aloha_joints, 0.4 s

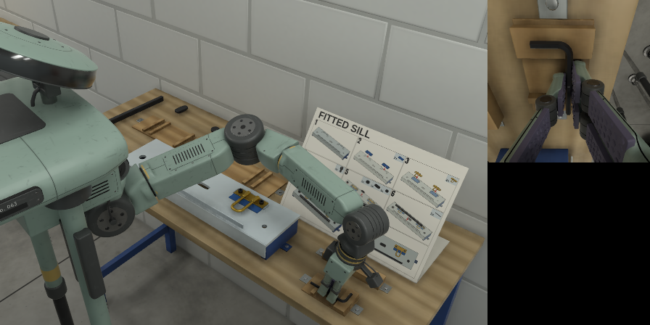R joints 15 107 97 83 69 98 -15, 536 -429 27, -3 22 -97, -99 -14 0, 6. Torso joints 618. Base. Camera -156 -898 976, 54 60 -59, 75 -67 1
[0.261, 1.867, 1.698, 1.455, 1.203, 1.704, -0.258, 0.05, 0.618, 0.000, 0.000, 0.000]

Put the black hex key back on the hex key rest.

[0.261, 1.867, 1.699, 1.456, 1.204, 1.704, -0.258, 0.18, 0.618, 0.000, 0.000, 0.000]
